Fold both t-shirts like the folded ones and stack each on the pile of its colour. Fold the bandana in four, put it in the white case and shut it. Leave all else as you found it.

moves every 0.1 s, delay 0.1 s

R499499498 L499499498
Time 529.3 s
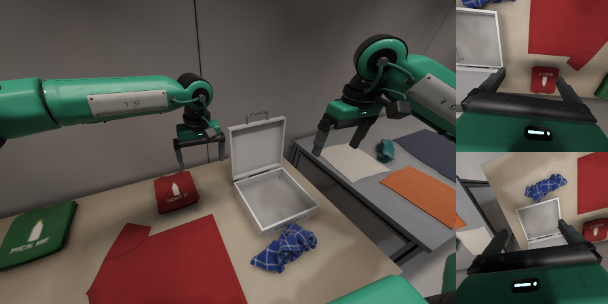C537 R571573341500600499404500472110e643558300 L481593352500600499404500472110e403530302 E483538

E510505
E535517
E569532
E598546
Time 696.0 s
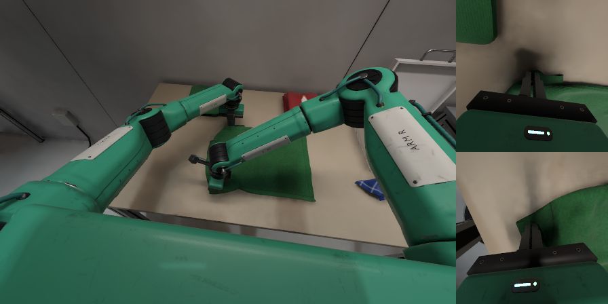C555 R488668322486599502514500599002e573563324 L506669404501600500599499486006e444596335 E508555

hold
hold
hold
R500492497501500502500 L500498502501500501500
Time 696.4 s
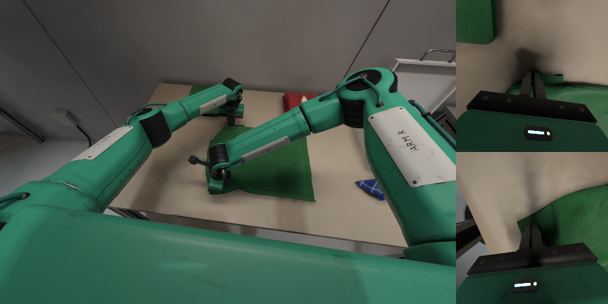C555 R488668321486599502514500599002e573563324 L506669404501600500599499486006e444596335 E508555

R500483493501500503500 L501490506503500501500
R503474488501500505500 L504478510506500500500
R506469483501500506500e521481498 L507468513508500500495
R510467480501500506500 L511464514509500499500
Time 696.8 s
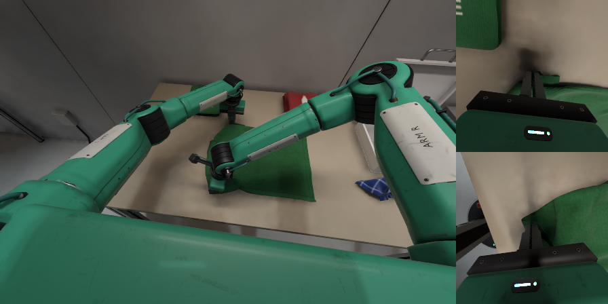C555 R488660317481598503514499599002e577559323 L507663407501600506599500486005e443594335 E508555

R514469479500500505500 L515466513509501499500
R518471481500500504500 L516467511508500499500
R519470484500500504500 L518466508508500499500
R519469486500500503500e529478490 L518465506508500499500
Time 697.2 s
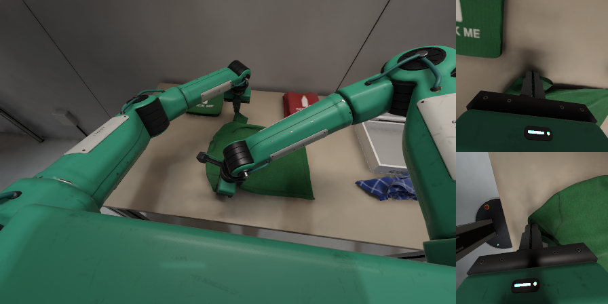C555 R494647310474596505515499599002e588551321 L513649412502598518599501486003e444588338 E508555

R518467488500500503500e527475488 L517465504508500499500e508490503
R518467490 L516466502507500499500
R519467491499499502500 L516466501507500499500
R519467492498499502500 L517465501506500499500
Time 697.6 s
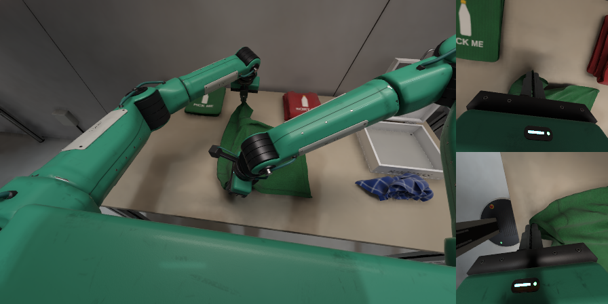C555 R502633305470595505515500599002e600541316 L521634414504596529599501485003e445583340 E508555

R519467492 L517467500506500499500
R519466492499500502500e528477478 L517466500506500499500
R519466493499500502500 L518467499506500499500
R519467494499500502500 L518466499505500499500
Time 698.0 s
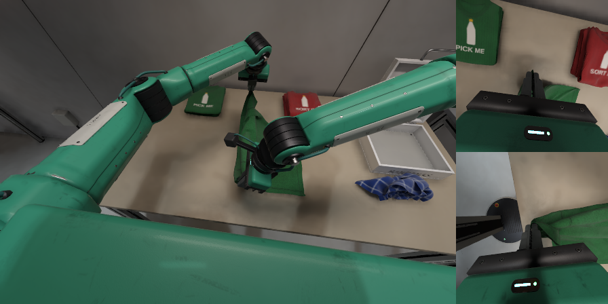C555 R510619302467594503514502599002e612532307 L528620415505593537599501485003e448577341 E508555

R519468494 L518467499505500499500
R519467495499499501500 L519466499505500499500
R520467495498499501500 L519466499505500500500
R520467495498500501500e528491469 L519466499504500500500
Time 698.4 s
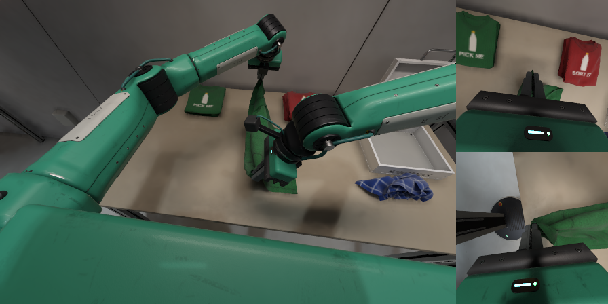C555 R519605301465593501513504599002e624525296 L536607415506590543599500486003e453570341 E508555

R519467494499500501500e527492469 L520466498504500499500
R517470495499500501500e523497472 L518469498504500499500
R515475496499500501500e519500476 L515473498
R511481498 L511480498502501500500
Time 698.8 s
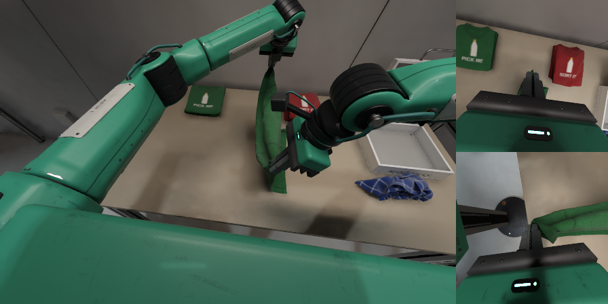C555 R527592299462593500513506599002e635522283 L544594415506587548599501486003e461562341 E508555

R507486499499500500500 L507486499
R502493499499500500500 L502493499501500499500
R499497499
L498499499
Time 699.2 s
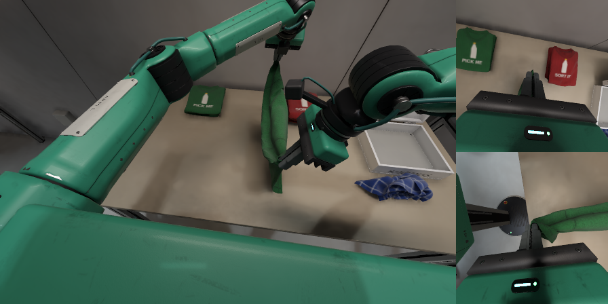C555 R530587298462592499513506599002e639522277 L547589414507587549599500485003e465558340 E508555

hold
hold
hold
R498500499
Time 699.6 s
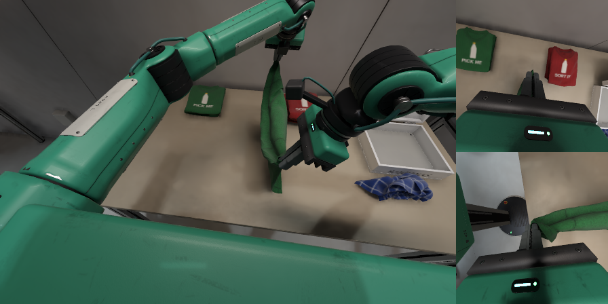C555 R530587298462592499513506599002e639522277 L548589414507587549599500485003e464558340 E508555

L497499499
hold
R498499499
hold
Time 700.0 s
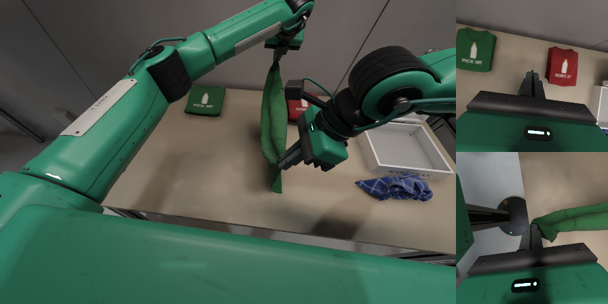C555 R530588298462592499513506599002e639522277 L547589414507587549599500485003e464558340 E508555

hold
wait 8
R492503499500500499500 L492502500
R485508499 L485506501499500500500
R477514501500500498500 L476512503498500500500
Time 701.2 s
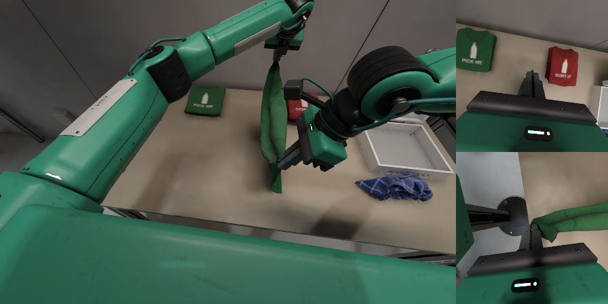C555 R529588299462593499513506599002e638522278 L546589415507587549599501485003e463559340 E508555

R472519501500500498500 L471515504498500500500
R470522501500500498500e466495533 L469518505498500500500
R470522500501500499500 L471519504498500500500
R472522500 L472521503498500500500
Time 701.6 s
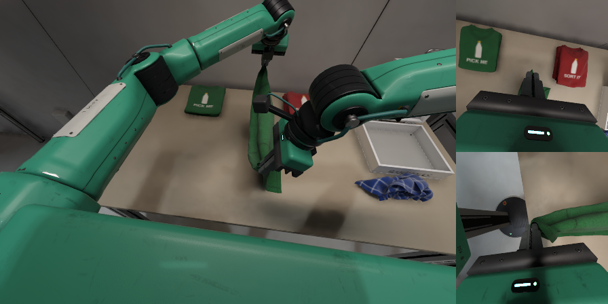C555 R519596299465594499513506599002e626519291 L536596417507588547599500485003e454563342 E508555

R473523499501500500500 L473522503497499500500
R474525500501501500500 L473522504497499501500
R474525500 L474524503497500501500
R474525500502500500500e466510523 L474525503
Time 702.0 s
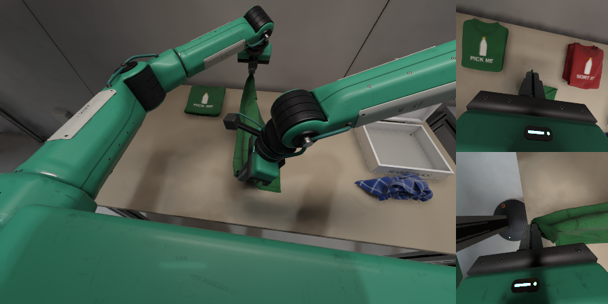C555 R507606300466594500514505599002e612521303 L525606419506590543599500486003e445569343 E508555

R475526500e466511521 L475526503498500500500
R476527500502500500500 L476526503498500500500
R478526500 L477527503497500500500
R480524500502501500500 L481524502
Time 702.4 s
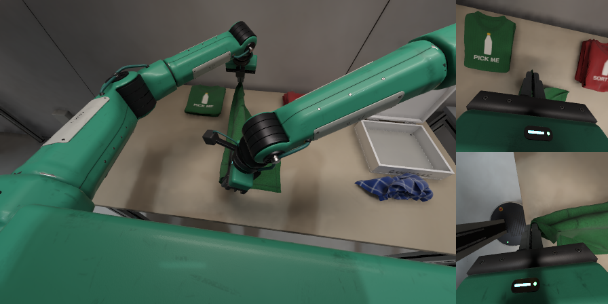C555 R497618301466594502514502599002e598526313 L514617421506591540599500486003e437575342 E508555

R484521499 L484521502498500501500
R488516499 L488516500
R492511499501500500500 L492511500
R496505499 L496505499500500500500
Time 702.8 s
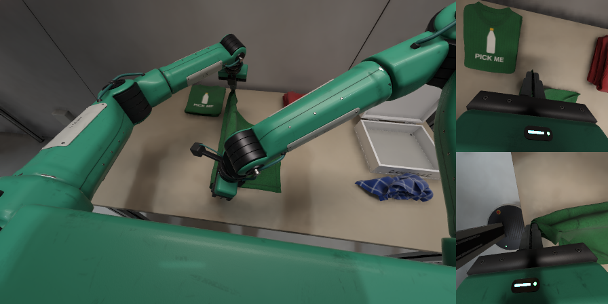C555 R490627301467594504514501599002e589533318 L507626422505593537599501486003e433579341 E508555

hold
hold
hold
hold
hold
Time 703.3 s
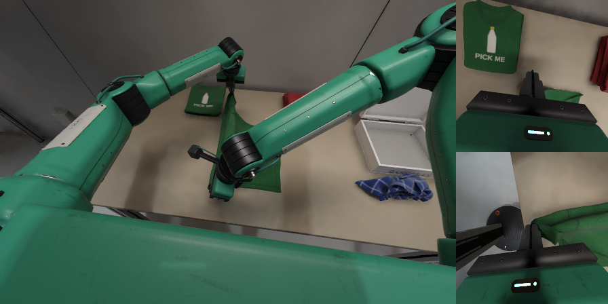C555 R489628301467594505514500599002e587535319 L506628422505593537599501486003e432580341 E508555

R502500499 L501499499
hold
L501499499
R500499498
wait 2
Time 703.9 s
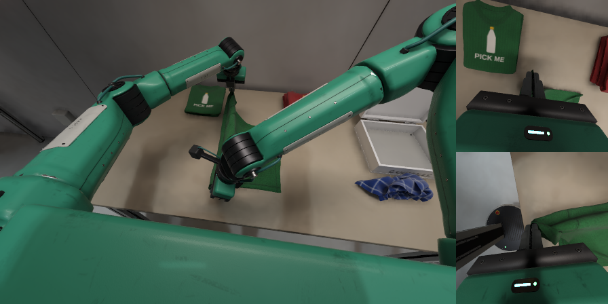C555 R489628301467594505514500599002e587535319 L507628422505593537599501486003e433580341 E508555

hold
hold
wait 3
B500501500
B500510500
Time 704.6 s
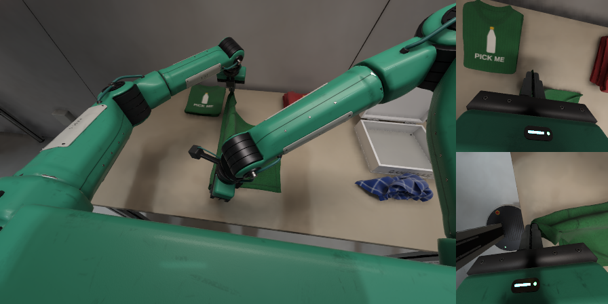C555 R489628301467594505514500599002e587535319 L507628422505593537599501486003e433580341 E508555

B500524500
B500535500
B500535500
B500525500
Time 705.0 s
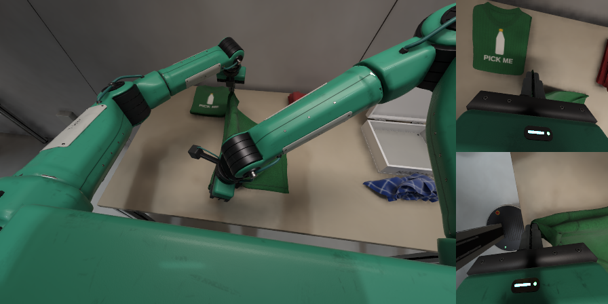C555 R489628301466594505514500599002e589535319 L506628422505593537599501486003e434580340 E508555

hold
hold
hold
hold
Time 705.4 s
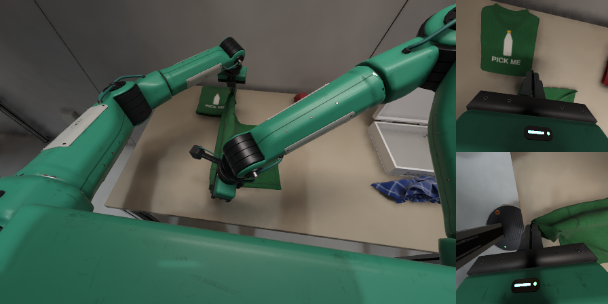C555 R490628301466594505514500599002e588535319 L507628422505593537599501485003e433580341 E508555

hold
hold
hold
hold
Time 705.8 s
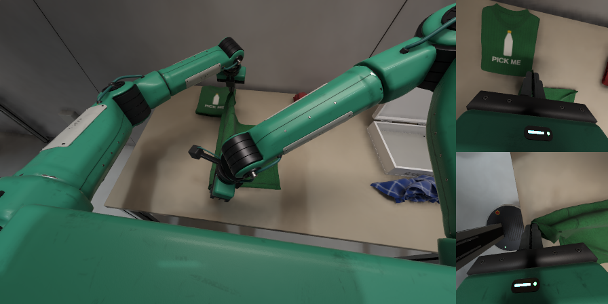C555 R489629301467594505514500599002e588535319 L507628422505593537599500486003e434580340 E508555

hold
hold
hold
hold
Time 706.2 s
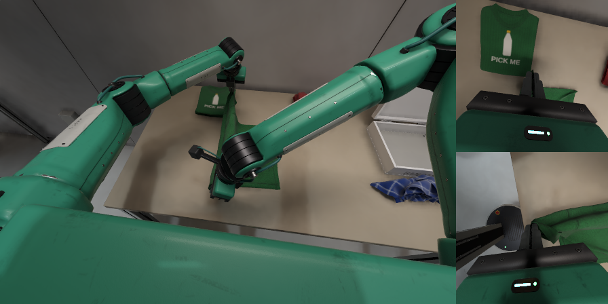C555 R489628301467594505514500599002e587535319 L507628422505593537599501486003e433580341 E508555

hold
hold
R496504499500500501500 L496503499
R491510500500500502500 L491508500
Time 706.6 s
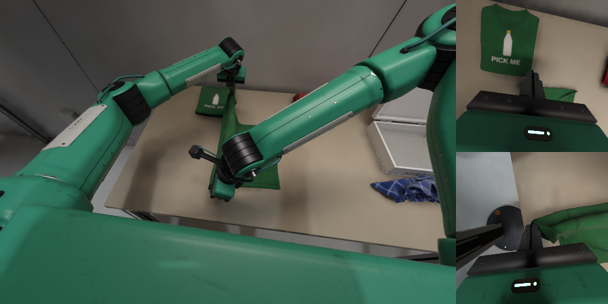C555 R489629301466594505514500599002e587535319 L507628422505593537599500486003e433580341 E508555

R486517500501500503500 L486515501499500500500
R483522500501500503500 L483518502
R482524500500500503500 L482520502499500500500
R482524500500500503500e485527505 L483520502499500500500
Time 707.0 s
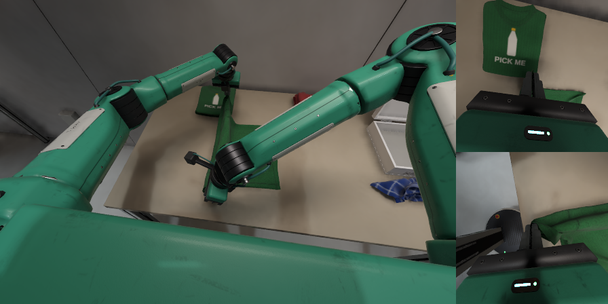C555 R483637302463593505514500599002e584543321 L500635423505593536599500486003e430582340 E508555

R483525500501500503500e485526504 L484519501499500500500
R484525500e486525504 L484519501499500500500e499506499
R485526500e486525503 L484519501498500500500e499508497
R485526500500500501500e486523502 L486518501
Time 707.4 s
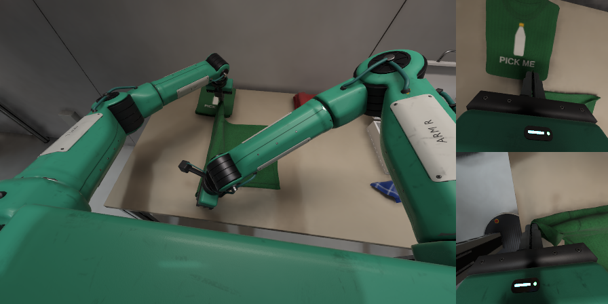C555 R476648302460592506514500599002e577555323 L493644425505594534599500485003e426586338 E508555

R486527499e487524501 L487520500499500500500
R488526500e488522500 L487518501499500500500
R490524499 L489515501499500500500
R492522499 L491513500499500501500
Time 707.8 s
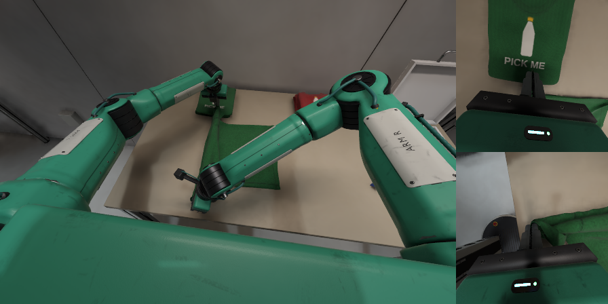C555 R470660303460591505514500599002e571564324 L488653425505595532599500485003e425590337 E508555

R494516499 L494510500499500501500
R496511499 L497506500
L499502499
R500501498
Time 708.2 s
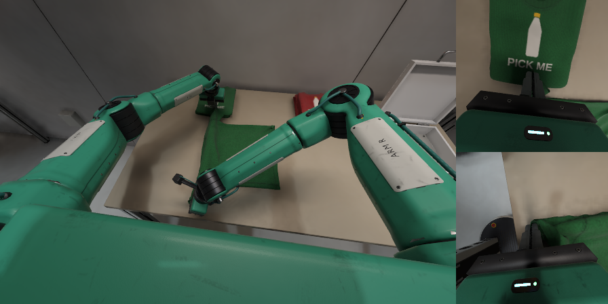C555 R467666303460591506514500599002e567571323 L485657426504595531599500485003e425591336 E508555

hold
hold
hold
R500492500 L500495499
R500484500 L500490499
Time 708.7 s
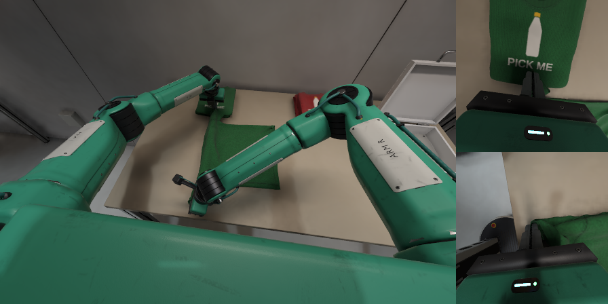C555 R467666303460591506514500599002e567572323 L485657426504595531599500486003e425591336 E508555

R500475499e502478503 L500483499501500499500
R500469498500501500500e501472503 L500479498
R500466499e503472502 L499476498502500500500
R500465499e504473501 L500475499502500500500
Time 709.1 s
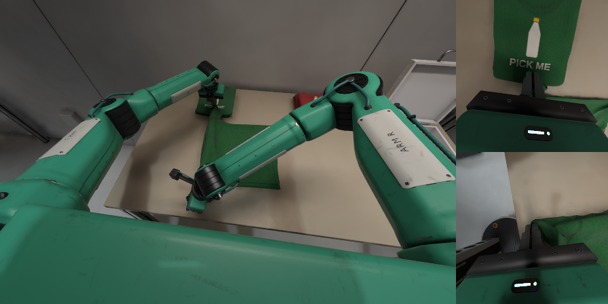C555 R467657303460591506515500599002e567564324 L485651426505595532599500485003e423589337 E508555

R501466498 L501474499
R501466499500500499500 L501473499501500500500
R501466498 L501472499502500500500
R501466498499500499500e504471498 L502471499
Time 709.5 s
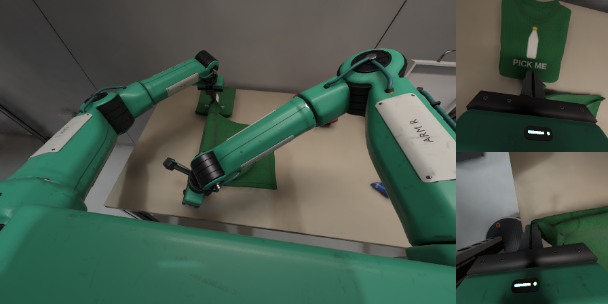C555 R467642303460592506515500599002e569553324 L485641426505594534599500486003e420585337 E508555

R502469498499500498500e502472497 L502472499502500499500
R503474499 L503475498
R502480499500500499500 L502480499
R502485499500500499500 L502485499
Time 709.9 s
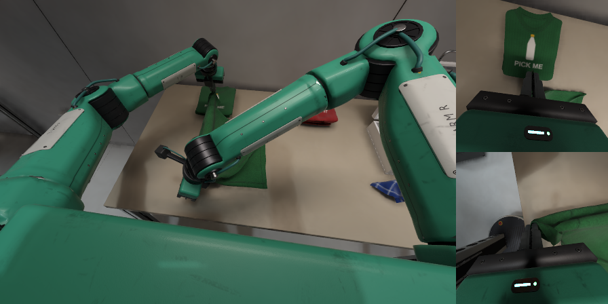C555 R468630303462592505515500599002e570542323 L485629426506593536599499485003e417581338 E508555

L502492499
R501497498
hold
L500499499501500500500
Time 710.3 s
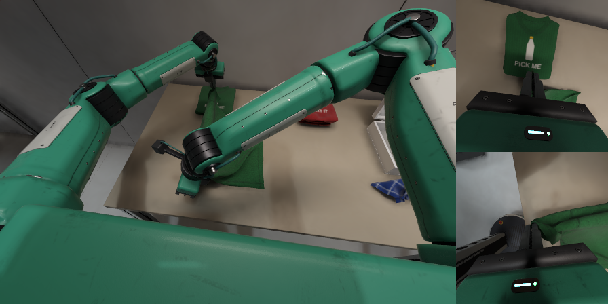C555 R468626303463593505515500599002e570539323 L486626426506593536599499485003e418579339 E508555

hold
hold
hold
hold
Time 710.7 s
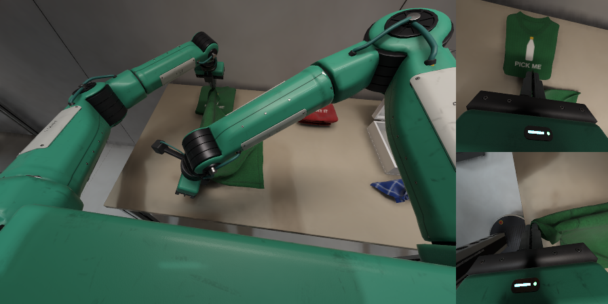C555 R468626303463593505515500599002e570539323 L486626426506593537599499485003e417579339 E508555

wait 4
R504492499 L504491498
R508483498 L508482497502500500500
R513472497499499501500 L513471496503500501500
R516466496 L516465495503499501500
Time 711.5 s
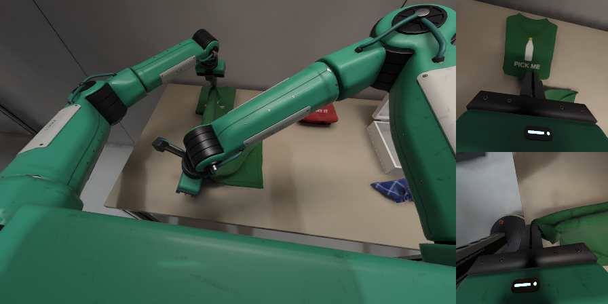C555 R469622303463593505515500599002e572537322 L487623426506592538599499485003e418578339 E508555

R519463497e526477490 L519462495503499500500
R520463497499500500500 L520463495503500500500
R520464497 L521463495504501500500
R521465497498499500500 L523464495504500499500
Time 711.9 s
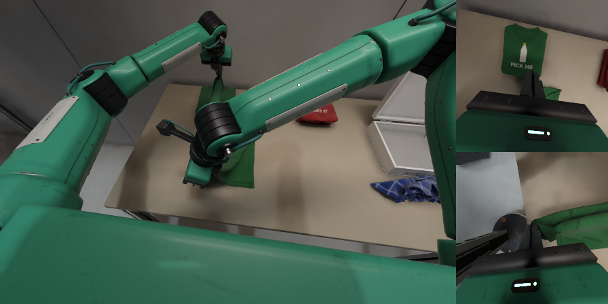C555 R476608302462593504514501599002e583527318 L494608424505591542599501486003e421571341 E508555

R523466497 L523465495503500499500
R524466497 L524466495503500500500
R525467497499500500500 L525466495503500500500
R526468496498500500500e533491482 L526467494504500500500
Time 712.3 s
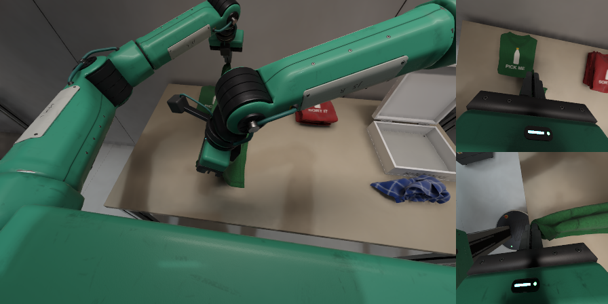C555 R486593301462592502513503599002e596522312 L503594423506589546599500486003e427564343 E508555

R527469496 L527468494504500499500
R527470497499500500500 L527469494503500499500
R526474497498500500500 L526473495503500500500
R523478497 L523477496503500500500
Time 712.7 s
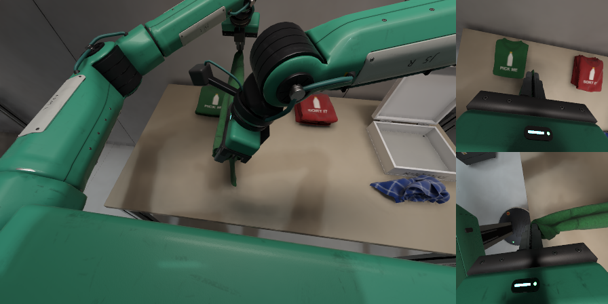C555 R497580300461592501513505599002e610518304 L515581421507586550599500486003e435557344 E508555

R517484497 L517483497
R511489498 L511487497501500499500
R505494499
L500497499
